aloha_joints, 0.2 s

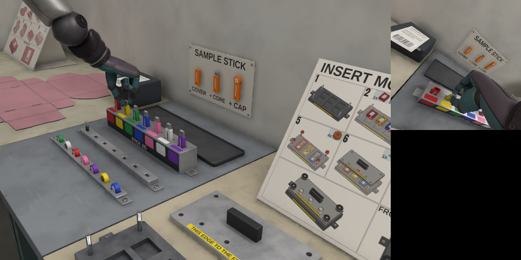R joints -37 50 -29 104 -17 -7 49, 601 110 93, 5 -1 -100, 99 -11 6, 0, tips 15 38 124, 16 57 125, 7 45 63, -10 43 56, -22 41 51. Torso joints 737. Base. Camera 145 -735 447, 58 70 -42, 78 -63 1
[-0.646, 0.874, -0.500, 1.812, -0.297, -0.115, 0.852, 0.00, 0.015, 0.038, 0.124, 0.016, 0.057, 0.125, 0.007, 0.045, 0.063, -0.010, 0.043, 0.056, -0.022, 0.041, 0.051, 0.737, 0.000, 0.000, 0.000]

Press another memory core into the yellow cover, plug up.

[-0.646, 0.875, -0.500, 1.812, -0.297, -0.116, 0.852, 0.02, 0.015, 0.036, 0.124, 0.015, 0.060, 0.125, 0.007, 0.045, 0.064, -0.010, 0.043, 0.057, -0.022, 0.041, 0.051, 0.737, 0.000, 0.000, 0.000]
